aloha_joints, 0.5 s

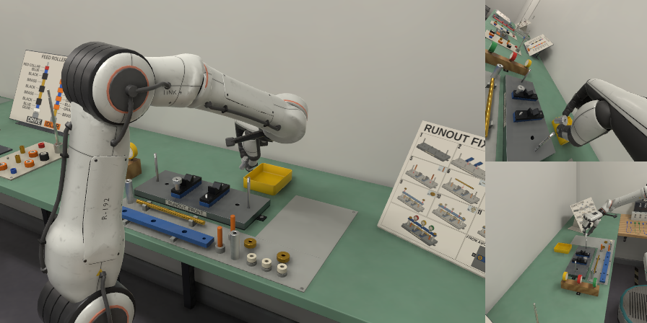R joints 15 7 109 54 62 -123, 657 44 147, 31 24 -92, 61 69 38, 9, tips 21 46 177, 22 90 178, 9 64 90, -15 60 80, -31 59 73. Torso joints 373. Base. Camera -307 -487 651, 79 45 -42, 49 -87 0
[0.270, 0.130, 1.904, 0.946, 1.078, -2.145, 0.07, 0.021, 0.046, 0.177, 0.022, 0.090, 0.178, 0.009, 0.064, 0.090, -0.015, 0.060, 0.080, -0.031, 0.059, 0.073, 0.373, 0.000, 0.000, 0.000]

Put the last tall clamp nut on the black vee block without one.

[0.192, 0.080, 1.947, 0.914, 1.019, -2.241, 0.00, 0.022, 0.052, 0.175, 0.023, 0.084, 0.176, 0.009, 0.064, 0.090, -0.015, 0.060, 0.079, -0.030, 0.059, 0.073, 0.373, 0.000, 0.000, 0.000]
